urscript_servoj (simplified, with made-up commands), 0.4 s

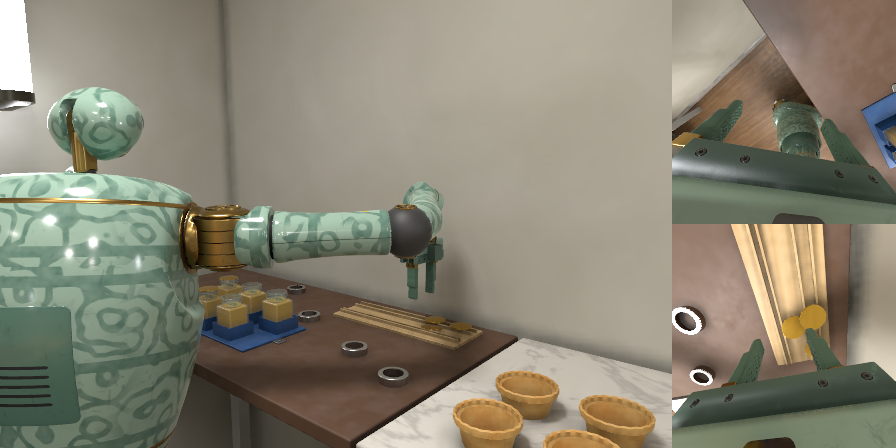R joints 101 88 -86 82 129 -116 -18, 407 -610 104, 0 1 -100, 77 -64 -1, 59. L joints 92 48 -65 108 144 -140 113, 481 236 154, 0 -1 -100, 0 -100 1, 110. Torso joints 270. Base. Camera -772 -491 435, 99 7 -14, 6 -100 -2
right: servoj([1.7586, 1.5359, -1.4977, 1.4309, 2.2471, -2.0282, -0.3097])
right: rq_move(118)
left: servoj([1.6050, 0.8315, -1.1363, 1.8767, 2.5177, -2.4471, 1.9691])
left: rq_move(0)
set_torso([0.270])
set_base([0.000, 0.000, 0.0000])

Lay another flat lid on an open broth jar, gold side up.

right: servoj([1.6529, 1.4378, -1.4975, 0.9987, 2.1707, -1.8711, -0.7252])
left: servoj([1.6055, 0.8312, -1.1372, 1.8760, 2.5183, -2.4477, 1.9694])
set_base([0.000, 0.000, 0.0005])
